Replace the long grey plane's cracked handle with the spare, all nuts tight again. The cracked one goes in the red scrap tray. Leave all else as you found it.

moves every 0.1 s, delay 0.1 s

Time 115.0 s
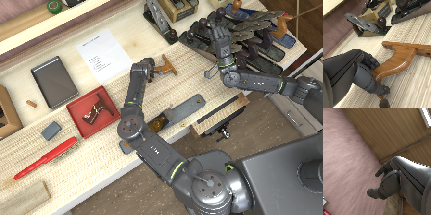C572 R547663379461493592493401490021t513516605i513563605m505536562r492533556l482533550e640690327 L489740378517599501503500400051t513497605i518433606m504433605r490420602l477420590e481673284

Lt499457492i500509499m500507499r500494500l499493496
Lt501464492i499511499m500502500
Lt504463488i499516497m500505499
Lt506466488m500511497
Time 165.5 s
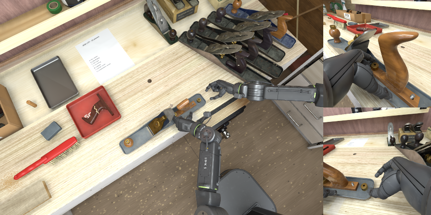C572 R556727340435571473461500592019t513518604i513561606m505537562r491533556l482532550e664675311 L523736319496571570600500505055t513507604i514415605m506463562r491466555l482467550e544697214

R500499498 Li499499500
Li499497499
Li499497499
hold
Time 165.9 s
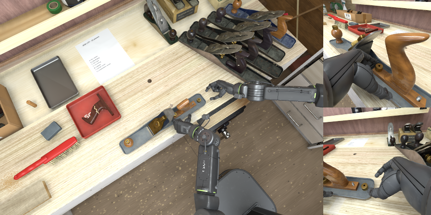C572 R556727340435571473461500592019t513518604i513561606m505537562r491533556l482532550e664675311 L522736316497571570600500505054t513507604i513417605m506463562r491466555l482467550e543697211

L504499495
L512498488
L515498489e500504494
L513498497e502501502
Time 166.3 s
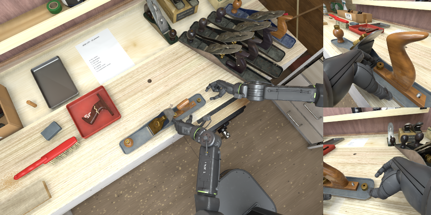C572 R556727340435571473461500592019t513518604i513561606m505537562r491533556l482532550e664675311 L524736314496571570600500505055t513507604i513415605m506463562r491466555l482467550e543698210

L507500506
L503500510
L500500510
L501499510500500500500
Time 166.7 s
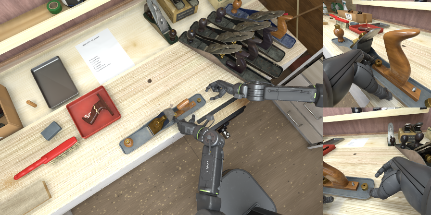C572 R556727340435571473461500592019t513518604i513561606m505537562r491533556l482532550e664675311 L526736315496571570600500506056t513507604i512414604m506463562r491466555l482467550e543698211

L500499512
L498499515i502505502
L494499508i503507503
L490499494i503509503
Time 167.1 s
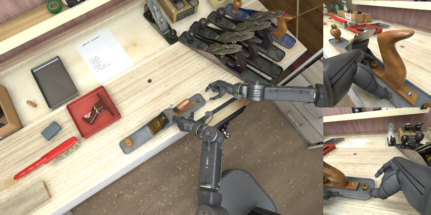C572 R556727340435571473461500592019t513518604i513561606m505537562r491533556l482532550e664675311 L525736319496571570600500506058t513507604i511410603m506463562r491466555l482467550e545697214

L493499481i502509503
L504499476i501507502
L511499482e497504487
L511499495i499499500
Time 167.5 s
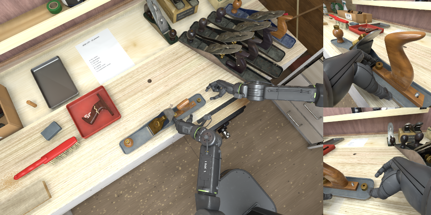C572 R557727340435571473461500592019t513518604i513561606m505537562r491533556l482532550e664675311 L524736315496571570600500506053t513507604i514418606m506463562r491466555l482467550e543698211

L507500506i499498499
L503500511i499497499
L501499511i500498499
L501499511
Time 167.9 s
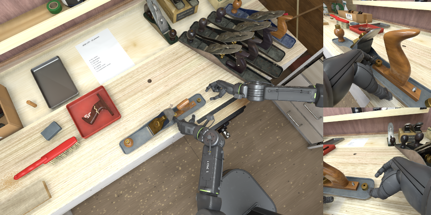C572 R556727340435571473461500592019t513518604i513561606m505537562r491533556l482532550e664675311 L526736315496571570600500506055t513507604i512415605m506463562r491466555l482467550e544698211

L500499512i502502501
L497499514i503505502
L493499507i503508503
L490499494i503509503
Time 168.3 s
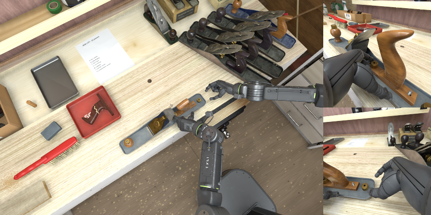C572 R556727340435571473461500592019t513518604i513561606m505537562r491533556l482532550e664675311 L525736319496571570600500506058t513507604i512409603m506463562r491466555l482467550e545697215

L493499481i502509503
L504499476
L510499482e496505487
L511499495i499499500
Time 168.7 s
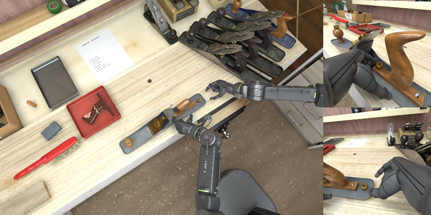C572 R557727340435571473461500592019t513518604i513561606m505537562r491533556l482532550e664675311 L524736315496571570600500506053t513507604i514418606m506463562r491466555l482467550e543698211

L507500506i499497499
L503499511
L501499511
L501499511i501499500
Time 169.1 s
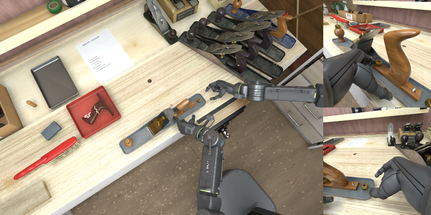C572 R556727340435571473461500592019t513518604i513561606m505537562r491533556l482532550e664675311 L526736315496571570600500506055t513507604i511415605m506463562r491466555l482467550e544698211

L500500513
L498500516i504502501
L494499509i504505502
L490498494i504507503
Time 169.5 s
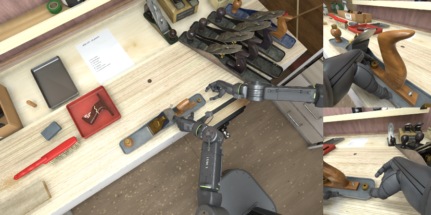C572 R556727340435571473461500592019t513518604i513561606m505537562r491533556l482532550e664675311 L525736319495571570600500507058t513507604i511409603m506463562r491466555l482467550e545697215

L494499481i502508502
L504499475i501505501
L510499482i499501500e497504487
L511499495i499498500e501501500
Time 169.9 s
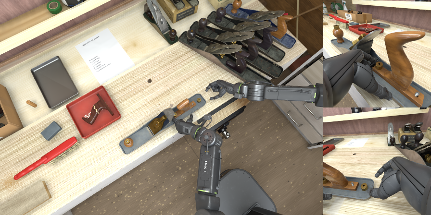C572 R557727340435571473461500592019t513518604i513561606m505537562r491533556l482532550e664675312 L524736315496571570600500506054t513507604i514418605m506463562r491466555l482467550e543698211

L507500506i498498500
L503500511i499499500
L500499511
L501499510
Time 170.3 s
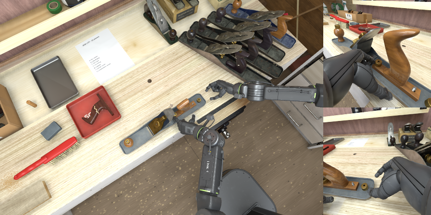C572 R556727340435571473461500592019t513518604i513561606m505537562r491533556l482532550e664675312 L526736316496571570600500506056t513507604i511413604m506463562r491466555l482467550e544698211

L500499512
L497499514i503505502
L494499509i504507503
L491499495i504508503
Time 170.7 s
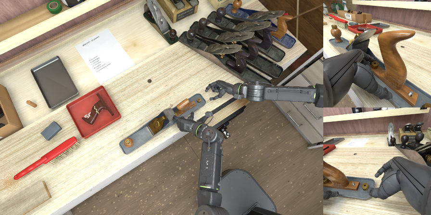C572 R556727340435571473461500592019t513518604i513561606m505537562r491533556l482532550e664675311 L525736319496571570600500506057t513507604i511410603m506463562r491466555l482467550e545697214

L494499482i503508503
L504499476i501506501
L510499482i500504501e497504487
L511499495i499502500
